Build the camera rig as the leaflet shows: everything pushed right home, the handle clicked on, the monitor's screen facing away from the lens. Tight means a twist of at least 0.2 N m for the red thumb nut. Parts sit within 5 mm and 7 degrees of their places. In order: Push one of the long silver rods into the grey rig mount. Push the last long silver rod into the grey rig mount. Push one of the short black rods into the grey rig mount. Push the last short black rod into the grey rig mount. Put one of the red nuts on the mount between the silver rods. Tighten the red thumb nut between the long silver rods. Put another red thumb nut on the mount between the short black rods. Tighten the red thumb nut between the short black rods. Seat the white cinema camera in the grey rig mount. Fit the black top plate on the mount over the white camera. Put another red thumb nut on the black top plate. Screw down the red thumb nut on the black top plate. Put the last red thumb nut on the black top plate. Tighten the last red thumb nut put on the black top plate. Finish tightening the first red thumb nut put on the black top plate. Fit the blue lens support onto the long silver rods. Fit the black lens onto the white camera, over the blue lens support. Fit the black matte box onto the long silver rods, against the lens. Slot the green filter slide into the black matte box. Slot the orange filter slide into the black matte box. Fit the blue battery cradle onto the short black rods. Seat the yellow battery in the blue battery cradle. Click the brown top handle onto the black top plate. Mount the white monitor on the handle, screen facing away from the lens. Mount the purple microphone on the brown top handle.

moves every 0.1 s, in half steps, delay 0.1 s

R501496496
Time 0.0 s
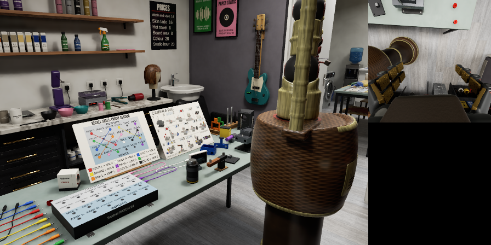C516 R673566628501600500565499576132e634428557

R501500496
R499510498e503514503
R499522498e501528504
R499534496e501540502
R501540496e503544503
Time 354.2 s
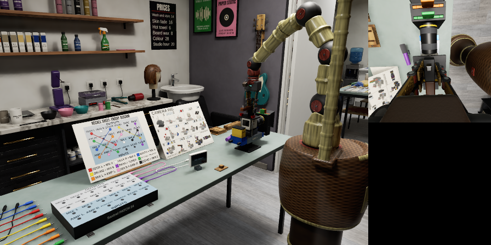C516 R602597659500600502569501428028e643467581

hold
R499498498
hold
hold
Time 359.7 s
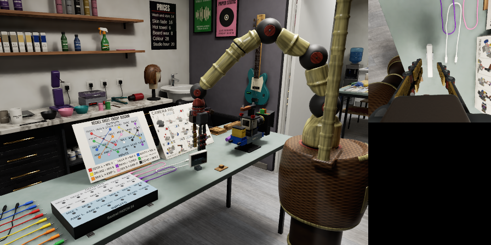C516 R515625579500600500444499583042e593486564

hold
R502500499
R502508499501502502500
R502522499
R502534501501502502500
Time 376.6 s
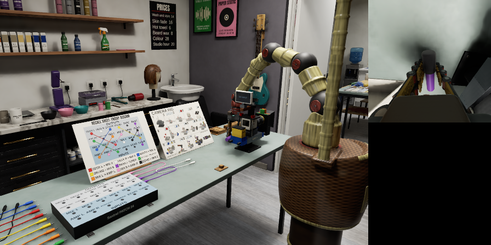C516 R578653686485597480580500440030e621510632

hold
R499490496
R501482496
R501468498
R503452497500502500500
R506432498
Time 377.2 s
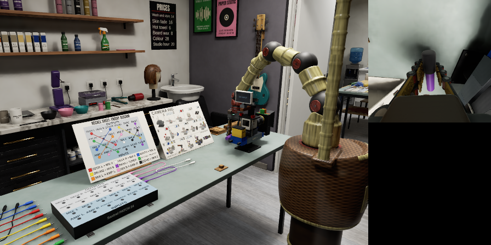C516 R578650686485597480580500440030e622508631

R508416498500502500500
R512406497500504500500
R516400498500504500500
R520396498498504501500
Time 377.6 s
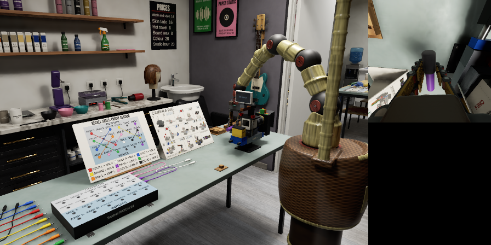C516 R580633686484597481579501438030e625498625

R522396498498506499500
R522396498499506498500
R522396496500504500500
R521396494500504500500
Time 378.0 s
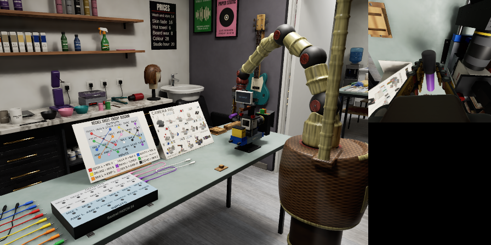C516 R585609686483597482576501435030e633484614

R524400491498504499500
R530408481498504499500
R534416467500506500500
R540424449
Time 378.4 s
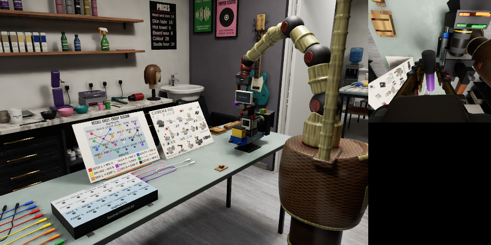C516 R590590684483597482574500433030e637477607

R545432439500504500500
R545440437498504501500
R541448440498504499500
R535464448498504499500
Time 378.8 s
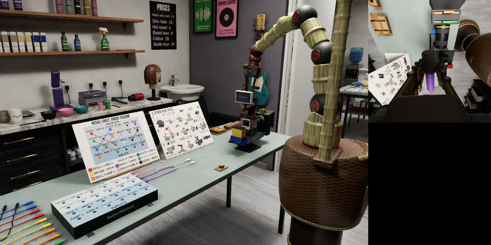C516 R599576672481597484571502430030e645468592

R528482459499504498500
R519496472
R510506485500502500500
R506510492
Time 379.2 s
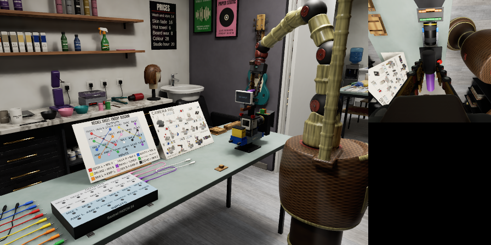C516 R606571664482597484569501428030e649464582

R503510495
hold
R501500496
hold
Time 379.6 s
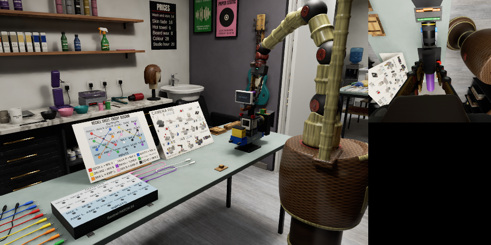C516 R606574663481597484569501428030e649464582

hold
hold
R499502498
R499506498500502500500
R499508498
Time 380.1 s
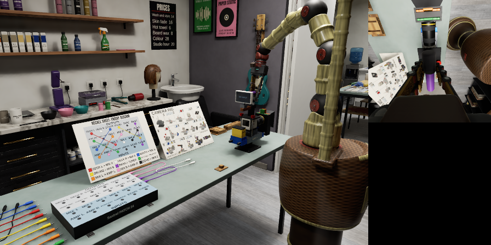C516 R606574663481597484569501428030e649464582

R501508498
R501508496
R501506496
R501506498
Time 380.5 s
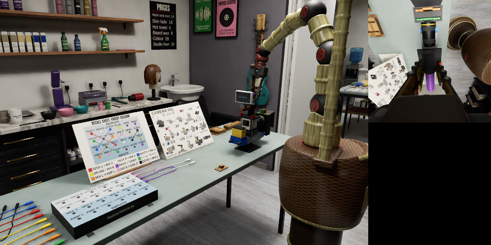C516 R606577663481597484568501427030e649465583

R501508498
R499508498
R499508498
R501508498
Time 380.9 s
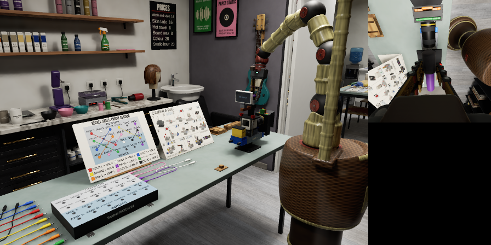C516 R606579663481597484568501427030e648465584

R501510496
R501512496
R501514496
R501516496
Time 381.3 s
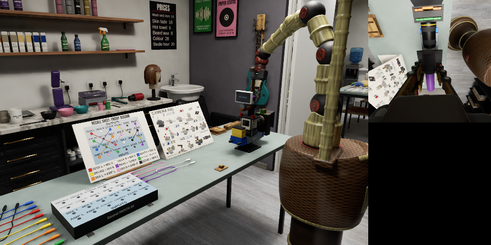C516 R606581663481597484568501427030e648465585

R501518496
R501518496
R501518496
R501518496
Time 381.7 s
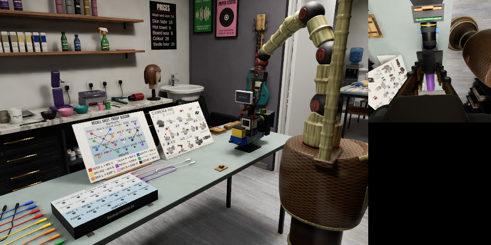C516 R606583663481597484568501427030e648466586

hold
hold
R501508496499500498517
R499500498
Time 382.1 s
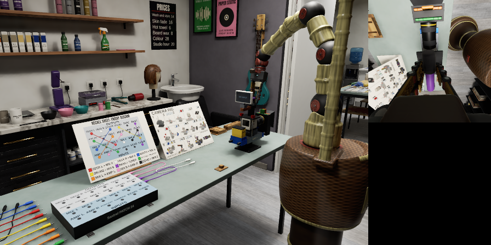C516 R606583663481597484568501427030e647466586

R501498498
hold
hold
R501496498
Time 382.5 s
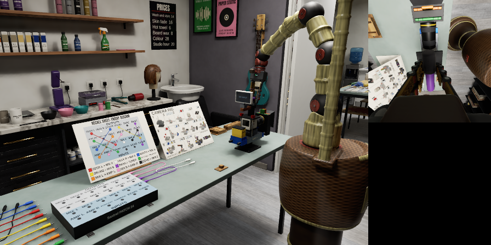C516 R606583663482597483568500427031e648466586

hold
hold
hold
hold
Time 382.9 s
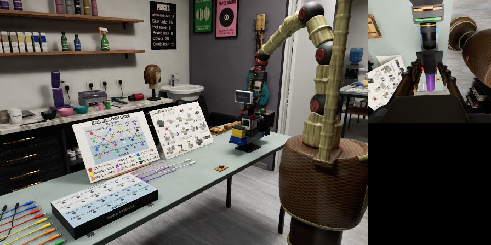C516 R606583663482597484568500427047e648466586

R501490498
R504480499
R507466502
R509454504
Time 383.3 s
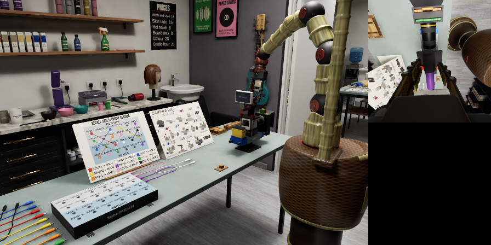C516 R607581664482597484568500427047e648466585

R510440505501500502500
R510428505501500502533
R509420504
R509416502
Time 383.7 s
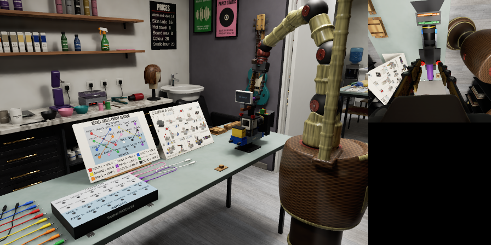C516 R609567665481597484568502427047e650464582

R506416498
R501420498
R501434498
R501448498
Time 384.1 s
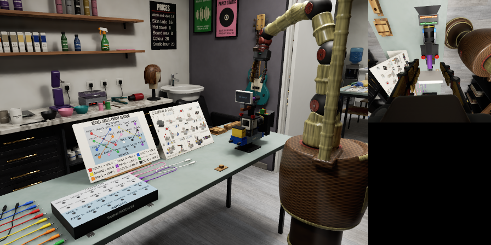C516 R609550666481597484568502427063e651461578

R501466498
R501480496
R499490496
hold
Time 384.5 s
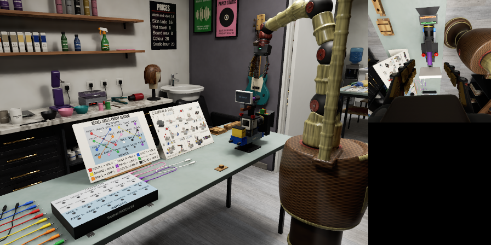C516 R610544666481597484568501427080e652460576

hold
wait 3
R503498497
hold
hold
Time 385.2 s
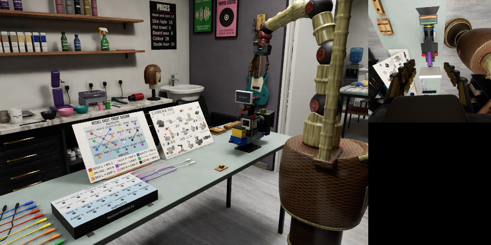C516 R610544666481597484568501427080e652460577

hold
hold
hold
hold
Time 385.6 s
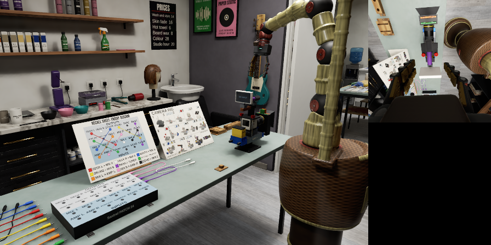C516 R610544666481597484568501427080e652460577

hold
hold
hold
hold
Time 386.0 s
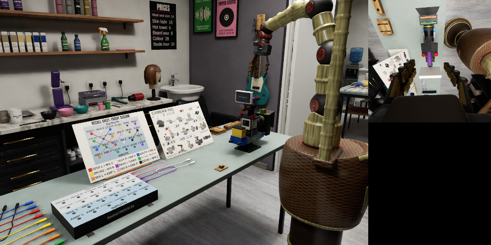C516 R610544666481597484568501427080e652460577

done
